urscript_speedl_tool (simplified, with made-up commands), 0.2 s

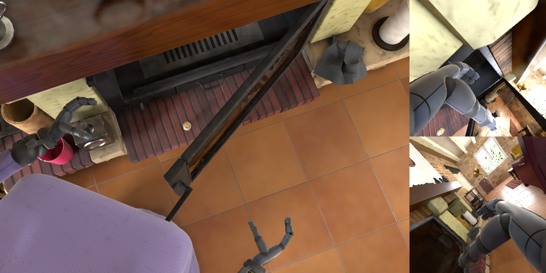R 192 1174 11, -6 11 99, 100 -4 7, 83, tips 17 -11 104, 26 92 107, 7 92 107. L -316 1105 298, 100 -2 -4, -4 -2 -100, 83, tips 17 11 104, 26 -92 107, 7 -92 107. Camera 1615, 1 98 22, 100 -1 0

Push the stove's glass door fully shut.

right: speedl(in_tool([0.018, -0.008, 0.028, 0.09, -0.05, -0.05]), a=5)
right: rq_move(0)
right: set_thumb([0.000, 0.000, 0.000])
right: set_index([0.000, 0.000, 0.000])
right: set_middle([0.000, 0.000, 0.000])
left: speedl(in_tool([-0.006, -0.005, -0.009, 0.04, -0.09, 0.08]), a=5)
left: rq_move(56)
left: set_thumb([0.000, -0.050, 0.005])
left: set_index([0.000, 0.055, 0.000])
left: set_middle([0.000, 0.055, 0.000])
